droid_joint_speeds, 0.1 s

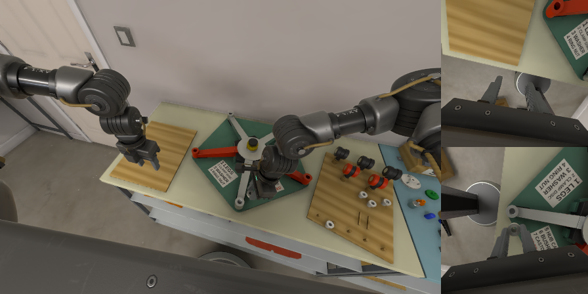R joints 92 14 -115 119 -55 -9 86, 386 -59 133, -5 19 -98, 97 26 0, 24. L joints 104 48 -116 131 -73 -3 -16, 400 311 203, 0 0 -100, -12 -99 0, 51. Torso joints 841. Base. Head 9 52. Camera 125 13 710, 61 10 -79, 16 -99 0

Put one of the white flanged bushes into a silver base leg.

[-0.21, -0.06, -0.06, -0.19, 0.08, -0.10, -0.22, 0.89, 0.00, -0.03, 0.00, 0.00, 0.00, 0.01, 0.03, 0.54, 0.000, 0.000, 0.000, 0.00, 0.00, 0.00]
